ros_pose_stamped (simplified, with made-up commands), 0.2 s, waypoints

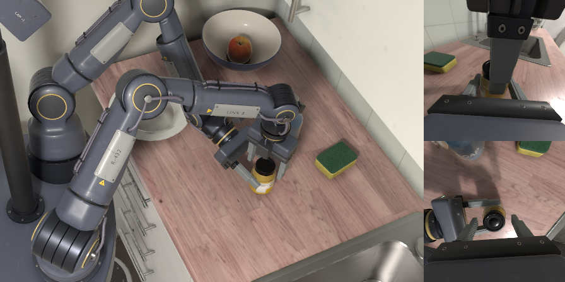R 549 -20 89, 0 0 -100, 67 -75 0, 76. L 548 -22 48, 58 -75 -32, -79 -61 0, 59. Camera 99 -969 1445, 19 60 -78, 98 -20 9
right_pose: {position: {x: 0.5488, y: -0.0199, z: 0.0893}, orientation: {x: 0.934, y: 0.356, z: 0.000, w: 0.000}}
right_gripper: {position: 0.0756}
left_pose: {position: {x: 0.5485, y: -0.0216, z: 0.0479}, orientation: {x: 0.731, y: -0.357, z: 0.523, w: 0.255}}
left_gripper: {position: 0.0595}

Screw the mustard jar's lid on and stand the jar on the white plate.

right_pose: {position: {x: 0.5487, y: -0.0204, z: 0.0995}, orientation: {x: 0.934, y: 0.356, z: 0.016, w: -0.007}}
left_pose: {position: {x: 0.5488, y: -0.0213, z: 0.0473}, orientation: {x: 0.733, y: -0.357, z: 0.521, w: 0.253}}
left_gripper: {position: 0.0495}
